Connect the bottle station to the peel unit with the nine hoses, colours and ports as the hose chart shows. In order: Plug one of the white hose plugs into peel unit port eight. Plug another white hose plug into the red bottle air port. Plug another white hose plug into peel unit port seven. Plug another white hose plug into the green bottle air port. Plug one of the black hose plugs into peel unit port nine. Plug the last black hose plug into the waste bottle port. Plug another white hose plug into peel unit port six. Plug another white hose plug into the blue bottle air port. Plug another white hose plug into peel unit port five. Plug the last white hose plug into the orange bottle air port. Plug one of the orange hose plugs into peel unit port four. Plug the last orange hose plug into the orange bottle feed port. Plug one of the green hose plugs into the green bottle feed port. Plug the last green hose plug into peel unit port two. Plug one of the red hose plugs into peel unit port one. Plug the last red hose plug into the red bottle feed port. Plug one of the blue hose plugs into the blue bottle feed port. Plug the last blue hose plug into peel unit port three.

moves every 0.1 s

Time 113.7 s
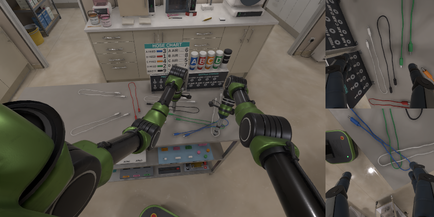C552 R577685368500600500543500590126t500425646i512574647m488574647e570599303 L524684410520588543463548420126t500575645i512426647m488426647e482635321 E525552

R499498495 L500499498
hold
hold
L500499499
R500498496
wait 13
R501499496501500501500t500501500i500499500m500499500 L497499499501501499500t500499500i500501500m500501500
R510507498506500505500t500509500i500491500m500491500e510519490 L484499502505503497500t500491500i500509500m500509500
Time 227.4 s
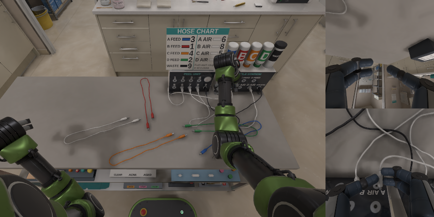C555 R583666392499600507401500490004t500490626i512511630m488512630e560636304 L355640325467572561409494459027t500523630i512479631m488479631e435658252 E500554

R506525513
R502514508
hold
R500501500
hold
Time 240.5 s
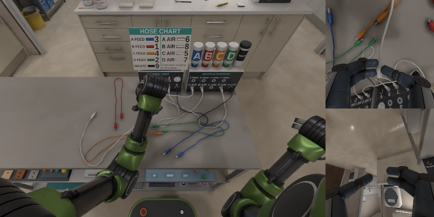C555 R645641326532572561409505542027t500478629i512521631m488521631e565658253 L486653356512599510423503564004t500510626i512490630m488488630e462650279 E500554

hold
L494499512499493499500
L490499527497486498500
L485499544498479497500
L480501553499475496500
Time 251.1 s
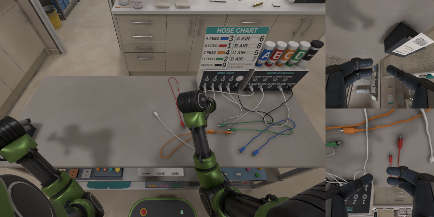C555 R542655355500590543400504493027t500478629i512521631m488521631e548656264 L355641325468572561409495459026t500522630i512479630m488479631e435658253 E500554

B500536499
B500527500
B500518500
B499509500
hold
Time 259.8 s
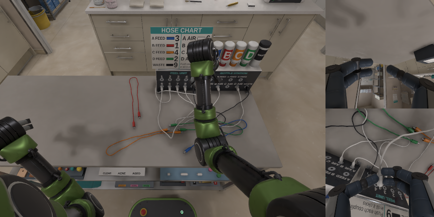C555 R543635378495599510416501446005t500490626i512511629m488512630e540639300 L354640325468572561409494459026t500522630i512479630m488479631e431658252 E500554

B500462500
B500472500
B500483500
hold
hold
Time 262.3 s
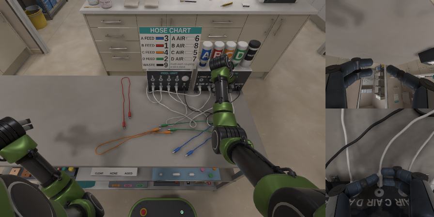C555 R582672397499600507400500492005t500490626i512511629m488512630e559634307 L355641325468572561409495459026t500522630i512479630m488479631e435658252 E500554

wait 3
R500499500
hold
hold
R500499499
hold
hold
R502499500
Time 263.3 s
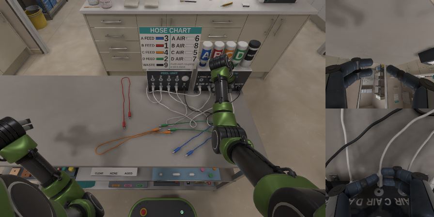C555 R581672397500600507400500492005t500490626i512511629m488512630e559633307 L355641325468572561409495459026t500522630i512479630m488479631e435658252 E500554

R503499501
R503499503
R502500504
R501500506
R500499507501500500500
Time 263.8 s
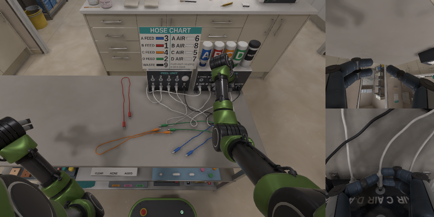C555 R582672399500600507400500492005t500490626i512511629m488512630e560632308 L355641325468572561409495459026t500522630i512479630m488479631e435658252 E500554

R500498507
R500499507
R500499508
R500499510
R500498512
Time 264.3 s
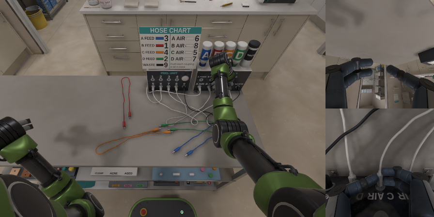C555 R582673403500600507400500492005t500490626i512511630m488512630e560629312 L355641325468572561409495459026t500522630i512479630m488479631e435658253 E500554

R501498513
R501498513
R501499511
hold
R500498508
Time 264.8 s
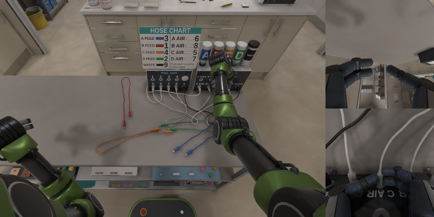C555 R582673405500600507400500492005t500490626i512511630m488512630e560627315 L355641326468572561409495459026t500522630i512479630m488479631e435658254 E500554

R500498505
R500498501
R500498497
R500498495
hold
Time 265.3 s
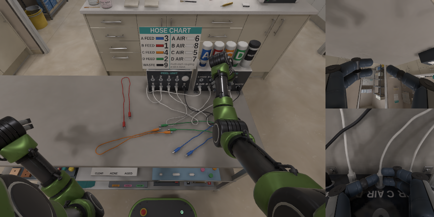C555 R582672403499600508400500492004t500490626i512511630m488512630e560629311 L355641325468572561409494459026t500522630i512479630m488479631e435658252 E500554

hold
hold
R500498498t500514490 L514504500498507499500
R500497499t500509494i500491494m500490494 L528509503495515498500
R500495499t500498501i500502499m500501499 L543514506492523497500
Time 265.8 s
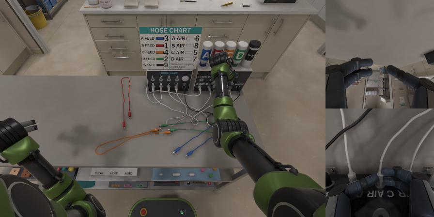C555 R582672403499600508400500492005t500489626i512511630m488512630e560629311 L361643326475575561405494469026t500522630i512479630m488479631e436658251 E500554

R500491498t500489503i500509500m500508500 L552517508490528497500
R502480493t500488503i500510501m500509500 L560520509488532497500
R505470486502501500500t500489503m500509501 L565522511487535498500
R516464473505503500500t500496501m500504500 L564522511487534499500
R526465461508506500500m500501500 L560521510488533500500
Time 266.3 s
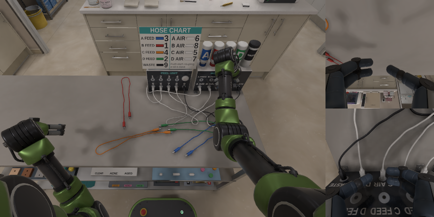C555 R584663399500599510400501493027t500477629i512521630m488521631e560632309 L385651330503585552401495512026t500522630i512479630m488479631e442659246 E500554

R537472450511508500500 L553518509490529501500
R543480445513510500500 L545515507491524501500
R547485442514510499500 L529509504495515501500
R548486442514511498500
R548486442514511497500 L503501500
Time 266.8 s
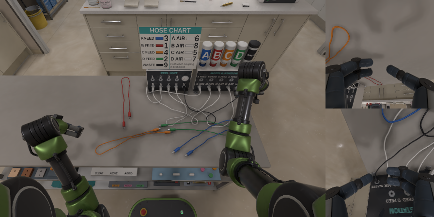C555 R604653374504595531400501509026t500478629i512521631m488521630e566646290 L402657333516591539410497543026t500522630i512479630m488479631e444659244 E500554

R547486443514511497500
R546486443513510496500
R546486443513510496500 L499499499500500500500
R546486443513511495500
R546486444514511495500
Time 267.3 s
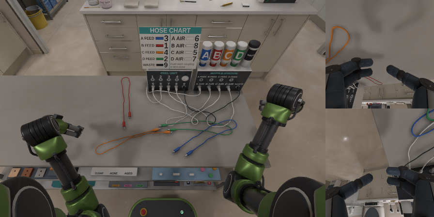C555 R625647350516586549403503525026t500478629i512521631m488521630e569654270 L402657333516591539410497543026t500522630i512479630m488479631e444659244 E500554

R544487446513510495500
R541488449512509495500
R536489455510508495500
R530490462509507495500
R524492470507506496500
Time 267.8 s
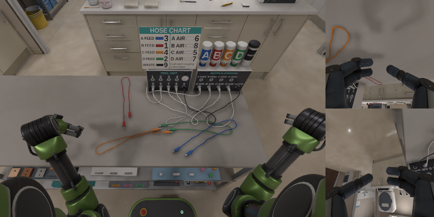C555 R641642332527576559407505536026t500478629i512521631m488521630e567657257 L402657333516591539410497543026t500522630i512479630m488479631e444659245 E500554

R519494476505505497500
R512496485503503498500
L500500499
hold
hold
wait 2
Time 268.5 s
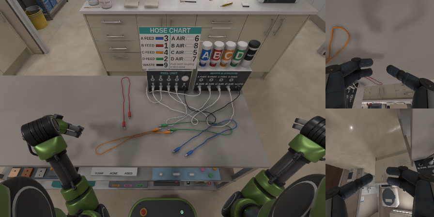C555 R646641326532572562409505540026t500478629i512521631m488521630e566658253 L402658333516591539410497543026t500522630i512479630m488479631e444659244 E500554

hold
L499500499
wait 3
L499499499
R499494499e500495500 L499494499e499495501
R499486499e500487500 L499486499e499487501
R500476499e501479501 L500477499e499479502
R500472499e501475501 L500472499e499475502
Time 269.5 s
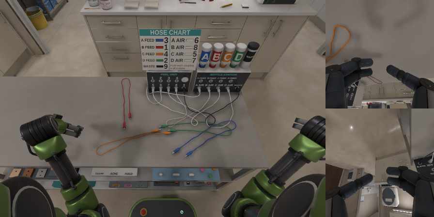C555 R646640326532572561409505540026t500478629i512521631m488521630e566658254 L402657333516591539410497543026t500522630i512479630m488479631e444659245 E500554

R500472499e501474501 L500472499e499474502
R500477499e498475498 L500477499e501474499
R500486499e498483498 L500486499e501482498
hold
hold
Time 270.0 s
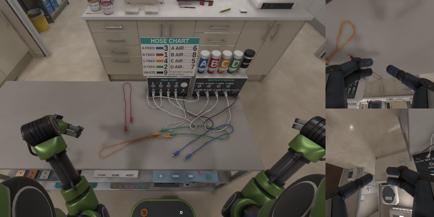C555 R646641326531572561409505541026t500478629i512521631m488521630e566658253 L402658333516591539410497543026t500522630i512479630m488479631e444659244 E500554

hold
hold
hold
hold
B500494500
B500482500
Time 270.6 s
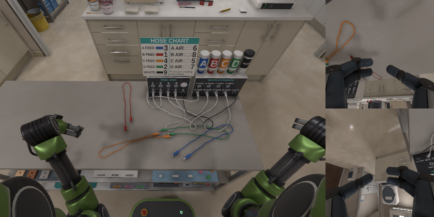C555 R646640326532572561409506541026t500478629i512521631m488521630e566658253 L403658333516591539410497543026t500522630i512479630m488479631e444659245 E500554

B500467500
B500454501
R507503499 B500446501
B500442501
B500445500
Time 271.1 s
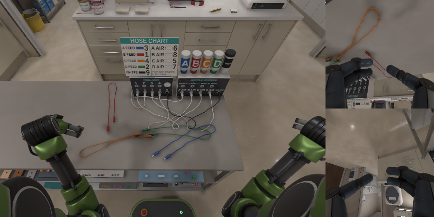C555 R646641326531572561409505541026t500478629i512521631m488521630e562658253 L402657333516591539410497543026t500522630i512479630m488479631e440659244 E500554

B500452500
B500463500
B500477500
hold
L496501499
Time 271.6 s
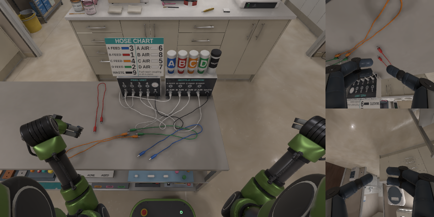C555 R644641326531572561409505540026t500478629i512521631m488521630e564658253 L400657333515591539410497543026t500522630i512479630m488479631e442659244 E500554

hold
hold
hold
hold
hold
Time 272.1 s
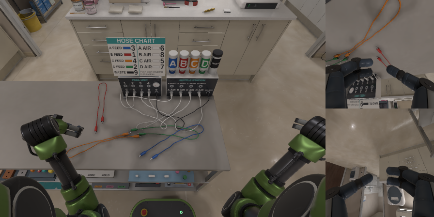C555 R646641326531572561409505541026t500478629i512521631m488521630e565658253 L402657333516591539410497543026t500522630i512479630m488479631e443659244 E500554

hold
hold
L511505501498506501500
L524509504496513502500
L538514507493520504500
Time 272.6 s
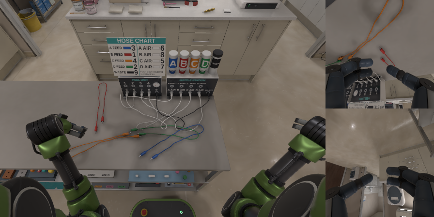C555 R646641326532572561409505541026t500478629i512521631m488521630e566658253 L407660334518592535414497551026t500522630i512479630m488479631e444659244 E500554

L545516509492524504500
L552518510491528506500
L557519511491531507500
L559520511492532508500
L558521511493531508500
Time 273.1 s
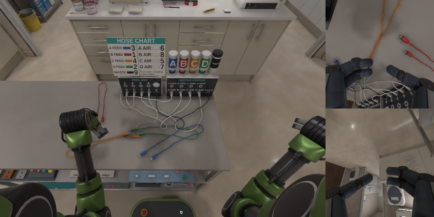C555 R646641326532572561409505541026t500478629i512521631m488521630e566658253 L428667338518597515440498580026t500522630i512479630m488479631e444659244 E500554

L554522509494529508500
L548523508495525507500
L537526506497520506500
L525529505498514504500
L514529502499508502500
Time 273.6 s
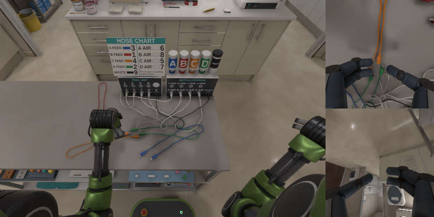C555 R646641326532572561409505541026t500478629i512521631m488521630e566658253 L447678342510599503473500596026t500522630i512479630m488479631e445659245 E500554

L506525500
L501516499
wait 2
L500500499
hold
L500500499t500496500i500504500m500504500
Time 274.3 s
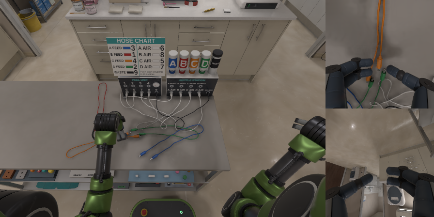C555 R646641326532572561409505541026t500478629i512521631m488521630e566658253 L449685342510600502475501597026t500522630i512479630m488479631e445659243 E500554

L500504499501500500500t500497498i500502499m500502499
L501510499t500491495i500507497m500507497
L501515499t500498499i500501499m500502499
L501516499t500492497i500506498m500506498
L500514499t500502503i500500502m500500502
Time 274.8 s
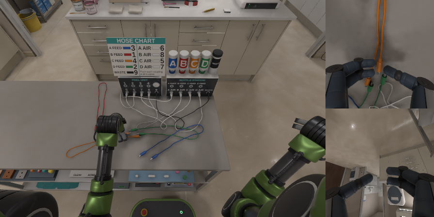C555 R646641326532572561409505541026t500478629i512521631m488521630e566658253 L449690342510599503475500597014t500515627i512483629m488484629e444659241 E500554

L500511499t500497500i500502500m500502500
L500507499t500504503i500498502m500498502
Li500499501
hold
hold
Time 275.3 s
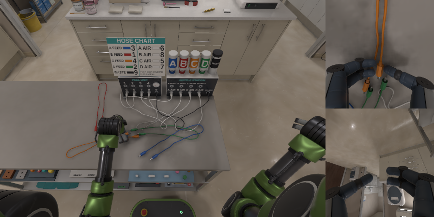C555 R646641326532572561409505541026t500478629i512521631m488521630e566658254 L449693342510599503475500597015t500517629i512484629m488484630e444659240 E500554

Lt500496500i500502502m500504500
L499502499t500495500i500503501m500505500
L499503499t500495500
L499504499t500495500i500504501m500505500
L499505499t500501500m500499500
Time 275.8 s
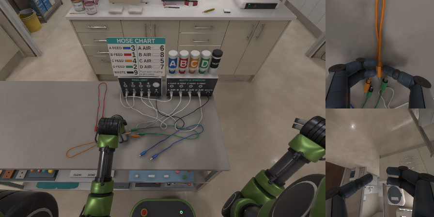C555 R646641326531572561409505541026t500478629i512521631m488521630e566658254 L449693342510600503475500597008t500513630i512487629m488487631e444659240 E500554

Li500503502m500499500
Lt500495497i500501500m500504498
L499505500t500487492i500507497m500510495
Lt500481486i500512494m500515492
Lt500481486i500513494m500515492
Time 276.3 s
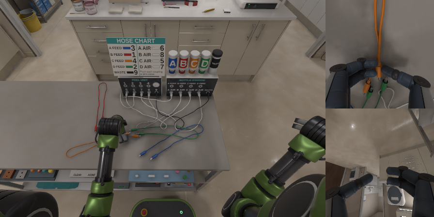C555 R646641326531572561409505541026t500478629i512521631m488521630e565658254 L449693342509600503475500597006t500511628i512488628m488488630e444659240 E500554

hold
L499502500
L499489499t500484489
L499475499m500516491
L500463500t500486490i500512493m500516491
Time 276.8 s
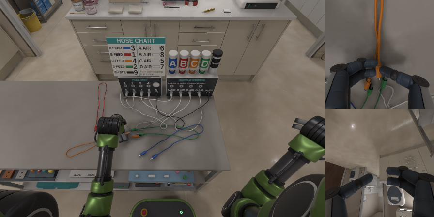C555 R646641326532572561409505541026t500478629i512521631m488521630e566658253 L449690342510599503475500597003t500508626i512488630m488487631e445659241 E500554

L500462499
L500474498t500485489i500513492
L500487499
hold
hold
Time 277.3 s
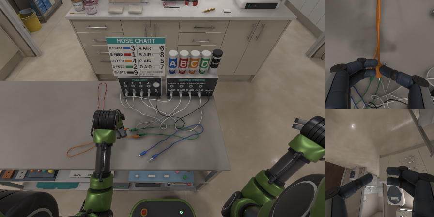C555 R646641326532572561409505541026t500478629i512521631m488521630e566658253 L449680342510599503475500597003t500508626i512488630m488487631e445659244 E500554

L499500499
L500498500500499500500
L505489508500493500500
L511478519500486500500
L518470530500479501500
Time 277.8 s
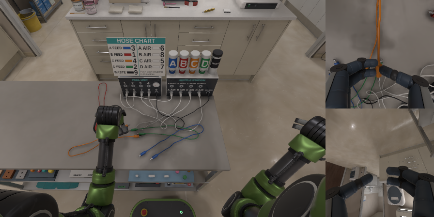C555 R646641326532572561409505541026t500478629i512521631m488521630e566658254 L452675346509599504466500594003t500508626i512488630m488487631e445659249 E500554

L522469537500474501500
L527473544500469501500
L529480548500465501500
L531487551499463501500
L532493551499462500500
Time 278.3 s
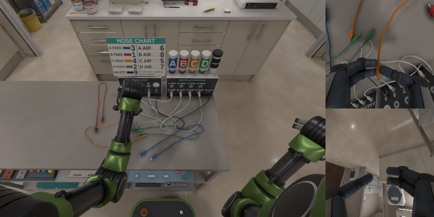C555 R646641326532572561409505541026t500478629i512521631m488521630e566658253 L464666366505600506425500566003t500508626i512488630m488487631e453653275 E500554

L531495551500463500500
L530495549500464500500
L527494546500467501500
L524494542500471501500
L518501538500477500500
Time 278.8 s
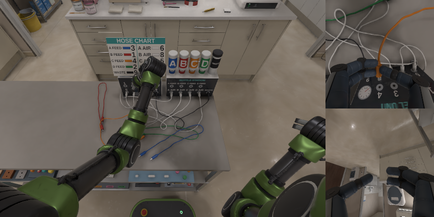C555 R646641326532572561409505541026t500478629i512521631m488521630e565658253 L476665387501600507402499521003t500508626i512488630m488487631e464637300 E500554

L512510534500484500500
L506517527500491499500
L502518519
L500513510501499499500
hold
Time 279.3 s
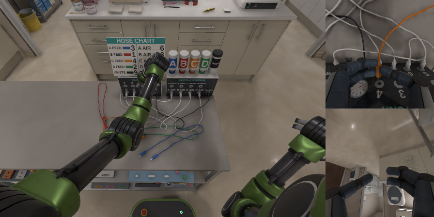C555 R646641325532572561409505541026t500478629i512521631m488521630e565658253 L479671397501600507400500510003t500508626i512488630m488487631e468626310 E500554

L499501500501500500500
hold
hold
L498499504499500500500
L498498508497500500500
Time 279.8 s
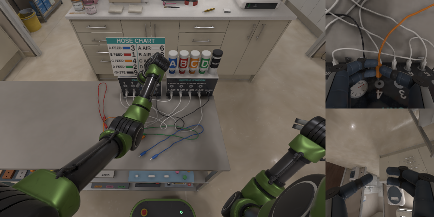C555 R646641326532572561409505541026t500478629i512521631m488521630e565658253 L479671398500600507400500510003t500508626i512488630m488487631e468626311 E500554

L497497510
L498498508
L498499507
L499499507
L499498509
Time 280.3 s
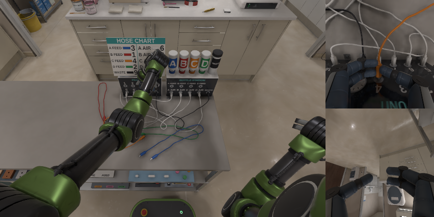C555 R646641326532572562409505541026t500478629i512521631m488521630e565658253 L478671401500600504401500510003t500508626i512488630m488487631e468620315 E500554

L499498511
L499499512
L499498514
L499498514
L499499512
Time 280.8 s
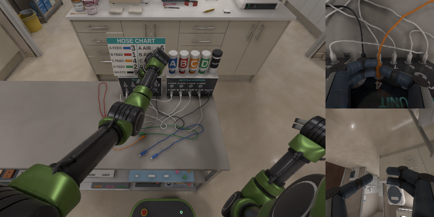C555 R646641327532572562409505541026t500478629i512521631m488521630e566658255 L479671405500600503401500510003t500508626i512488630m488487631e469615320 E500554

hold
L499499510
L499499507
L499499503
L499499500
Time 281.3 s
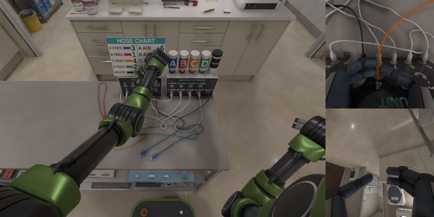C555 R646641327531572562409505541026t500478629i512521631m488521630e566658254 L479671405500600504401500510003t500508626i512488630m488487631e469616319 E500554

L499499497
L499499497
hold
hold
hold
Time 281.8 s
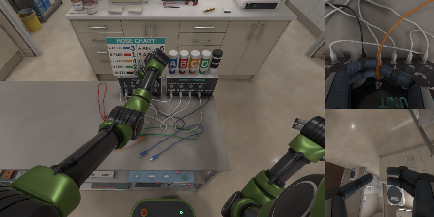C555 R646641326532572561409505541026t500478629i512521631m488521630e565658253 L478671403500600505400500510003t500508626i512488630m488487631e469618316 E500554

L499498499t500487491i500512493m500515491
Lt500497497i500504497m500506495
L499496500t500509502i500494500m500496499
L499492498t500514503i500491501m500492500
L498480492500501500500t500515504i500490502m500491501
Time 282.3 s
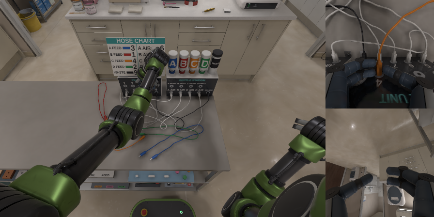C555 R646641325531572561409505541026t500478629i512521631m488521630e565658253 L478669403500600505401500510017t500517628i512483630m488483630e469618317 E500554

L498471482500503500500t500509502i500494501
L497471464501508499500t500503501m500497500
L495480447501515499500
L492490432501520500500t500499500
L491496425501524500500
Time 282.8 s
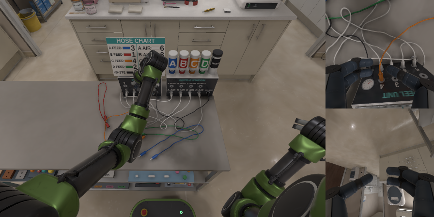C555 R646641325531572561409505540026t500478629i512521631m488521630e565658253 L477660387502600506403500525027t500523630i512479630m488479631e466634303 E500554

L491500422501525500500
L491502422501526500500
L492509424500525499500
L492518426500525499500
L492530434500522499500
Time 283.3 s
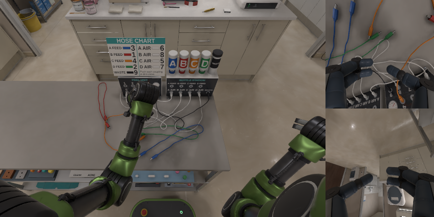C555 R646641326531572561409505541026t500478629i512521631m488521630e565658253 L474664352506600507421500562027t500522630i512479630m488478631e457653273 E500554

L493539443500519500500
L494543457500514500500
L496543469500510499500
L498538482500506499500
L499531490
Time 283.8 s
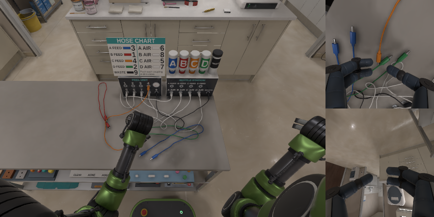C555 R646641326532572561409505541026t500478629i512521631m488521630e566658254 L472681337507600506434500575027t500522630i512479630m488478631e447659248 E500554

L499520496
hold
hold
hold
L496503495t500497500i500503500m500503500
